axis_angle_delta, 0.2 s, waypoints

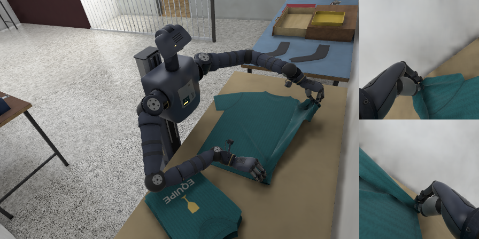R 592 -126 36, 71 9 -70, 69 8 71, 0, tips 14 41 124, 23 53 126, 5 53 126, -13 47 122, -28 49 109. L 670 367 127, 31 1 -95, -95 -4 -31, 0, tips 15 -40 125, 22 -52 126, 3 -48 125, -12 -47 122, -27 -49 109. Base. Camera 751 -745 942, -52 54 -66, 79 59 -15

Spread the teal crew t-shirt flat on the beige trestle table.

right position: 0.0 0.0 0.0; thumb: 0.8 4.2 -2.7; index: -0.5 -2.8 -1.5; middle: 0.0 -1.4 -0.8; ring: 0.0 0.0 0.0; little: 0.0 0.0 0.0
left position: -0.5 0.0 0.3; rotation: -0.44 0.11 -0.89 0.1; thumb: 0.6 -4.6 -2.8; index: -0.4 2.9 -1.5; middle: 0.2 1.2 -0.7; ring: 0.0 -0.1 0.0; little: -0.1 0.0 0.0
base: 0.0 0.0 0.0
